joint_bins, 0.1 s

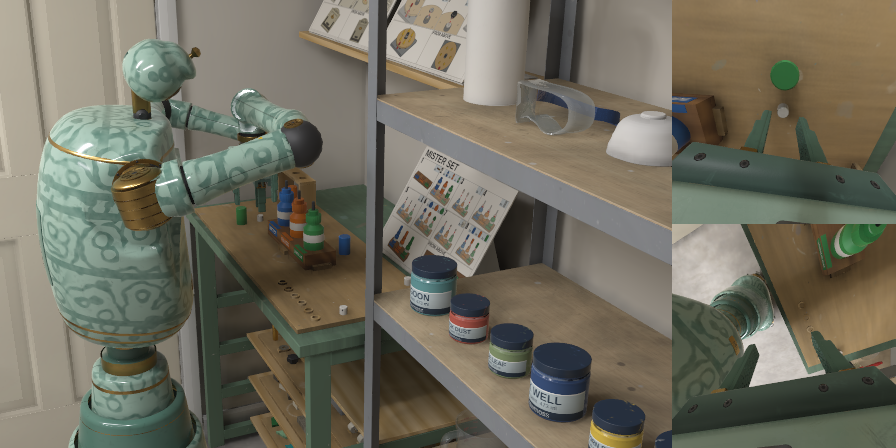R joints 113 0 -85 107 142 -112 53, 313 64 233, 1 -2 -100, 100 2 1, 74. L joints 67 90 -75 103 113 -90 -137, 376 514 58, 0 0 -100, -4 100 0, 36. Torso joints 319. Base. Camera 102 -1835 873, 19 92 -35, 98 -21 0

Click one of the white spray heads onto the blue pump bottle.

128 128 128 128 128 128 128 172 128 128 128 128 128 130 126 83 128 128 128 128
